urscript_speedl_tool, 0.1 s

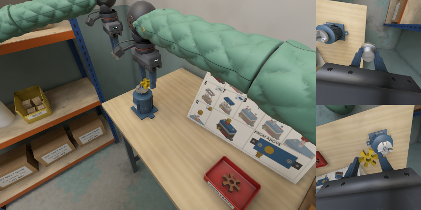R -44 320 472, 0 100 0, -60 0 80, 54. L -200 284 684, 0 100 0, -51 0 86, 33. Camera 520, -2 68 73, 100 2 0

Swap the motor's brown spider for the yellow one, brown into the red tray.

speedl(in_tool([-0.006, 0.149, 0.024, 0.06, 0.07, -0.04]), a=5) # right
rq_move(144) # right
speedl(in_tool([0.001, 0.003, 0.001, 0.00, 0.00, 0.00]), a=5) # left
rq_move(255) # left
